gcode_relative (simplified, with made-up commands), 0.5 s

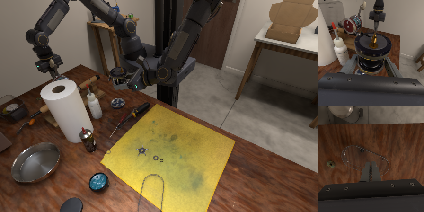R 556 -271 45, 0 -1 -100, -100 -7 0, 3. L 459 123 126, 30 -89 -34, -95 -32 0, 69. Base. Camera 898 632 594, -60 -41 -69, -56 83 0

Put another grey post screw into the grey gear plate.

T1 G91 G1 X-37.6 Y25.4 Z88.8 A5.9 B-0.2 C-14.2 S5.9
T2 G91 G1 X0.0 Y0.0 Z0.0 A0.0 B0.0 C0.0 S59.4
